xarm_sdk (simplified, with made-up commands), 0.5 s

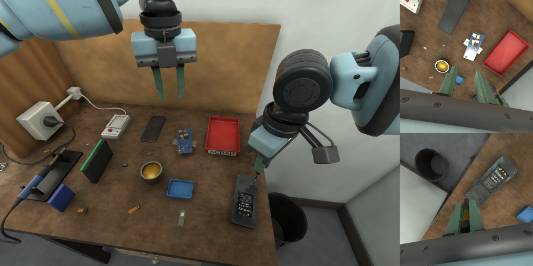R 482 -99 79, 0 1 -100, -75 66 1, 12. L 567 122 196, 0 0 -100, 35 -94 0, 32. Base. Head 8 45. Camera 235 11 411, 70 10 -71, 14 -99 0
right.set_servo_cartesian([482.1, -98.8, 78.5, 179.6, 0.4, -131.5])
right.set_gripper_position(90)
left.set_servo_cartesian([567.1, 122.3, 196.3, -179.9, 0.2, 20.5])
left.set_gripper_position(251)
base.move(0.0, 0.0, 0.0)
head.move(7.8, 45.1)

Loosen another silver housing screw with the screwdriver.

right.set_servo_cartesian([481.9, -100.3, 86.6, 179.6, 0.3, -94.6])
right.set_gripper_position(0)
left.set_servo_cartesian([567.4, 122.2, 196.0, -180.0, 0.3, 20.6])
